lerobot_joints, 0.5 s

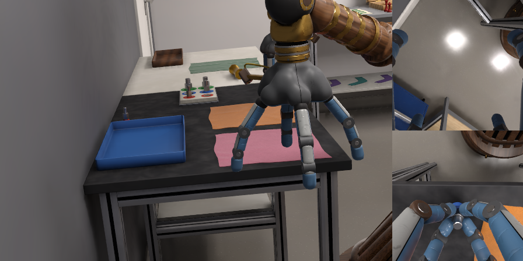R joints 92 57 -134 126 37 -82 6, 366 -299 837, 0 0 -100, 70 72 0, 17, tips 0 -17 179, 17 0 179, 0 20 179, -20 0 179. L joints 28 7 8 108 -1 -114 53, 473 527 891, 0 0 -100, 0 -100 0, 195, tips 0 110 179, 110 0 179, 0 -110 179, -110 0 179. Torso joints 504. Base. Camera 644 1527 1255, 1 -96 -28, -100 2 -9
{"right_j1.pos": 92.2, "right_j2.pos": 57.0, "right_j3.pos": -134.2, "right_j4.pos": 126.3, "right_j5.pos": 37.2, "right_j6.pos": -81.6, "right_j7.pos": 6.5, "right_grip.pos": 9, "right_thumb_x.pos": 0.0, "right_thumb_y.pos": -17.1, "right_thumb_z.pos": 179.3, "right_index_x.pos": 17.3, "right_index_y.pos": -0.1, "right_index_z.pos": 179.4, "right_middle_x.pos": 0.2, "right_middle_y.pos": 19.9, "right_middle_z.pos": 179.4, "right_ring_x.pos": -20.3, "right_ring_y.pos": -0.4, "right_ring_z.pos": 179.0, "left_j1.pos": 28.4, "left_j2.pos": 6.5, "left_j3.pos": 8.5, "left_j4.pos": 107.8, "left_j5.pos": -1.0, "left_j6.pos": -114.3, "left_j7.pos": 52.7, "left_grip.pos": 100, "left_thumb_x.pos": 0.0, "left_thumb_y.pos": 109.7, "left_thumb_z.pos": 178.8, "left_index_x.pos": 109.8, "left_index_y.pos": 0.0, "left_index_z.pos": 178.8, "left_middle_x.pos": 0.0, "left_middle_y.pos": -109.8, "left_middle_z.pos": 178.8, "left_ring_x.pos": -109.7, "left_ring_y.pos": 0.0, "left_ring_z.pos": 178.8, "t1.pos": 504.2, "forward.pos": 0.0, "left.pos": 0.0, "turn_left.pos": 0.0}

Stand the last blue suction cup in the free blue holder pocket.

{"right_j1.pos": 92.2, "right_j2.pos": 57.0, "right_j3.pos": -134.2, "right_j4.pos": 126.4, "right_j5.pos": 37.2, "right_j6.pos": -81.6, "right_j7.pos": 6.5, "right_grip.pos": 0, "right_thumb_x.pos": 0.0, "right_thumb_y.pos": -7.9, "right_thumb_z.pos": 174.5, "right_index_x.pos": 6.5, "right_index_y.pos": -0.1, "right_index_z.pos": 173.1, "right_middle_x.pos": 0.2, "right_middle_y.pos": 6.6, "right_middle_z.pos": 172.9, "right_ring_x.pos": -7.0, "right_ring_y.pos": -0.4, "right_ring_z.pos": 172.9, "left_j1.pos": 28.4, "left_j2.pos": 6.5, "left_j3.pos": 8.5, "left_j4.pos": 107.8, "left_j5.pos": -1.0, "left_j6.pos": -114.3, "left_j7.pos": 52.7, "left_grip.pos": 100, "left_thumb_x.pos": 0.0, "left_thumb_y.pos": 109.7, "left_thumb_z.pos": 178.8, "left_index_x.pos": 109.8, "left_index_y.pos": 0.0, "left_index_z.pos": 178.8, "left_middle_x.pos": 0.0, "left_middle_y.pos": -109.8, "left_middle_z.pos": 178.8, "left_ring_x.pos": -109.7, "left_ring_y.pos": 0.0, "left_ring_z.pos": 178.8, "t1.pos": 504.3, "forward.pos": 0.0, "left.pos": -0.1, "turn_left.pos": 0.0}
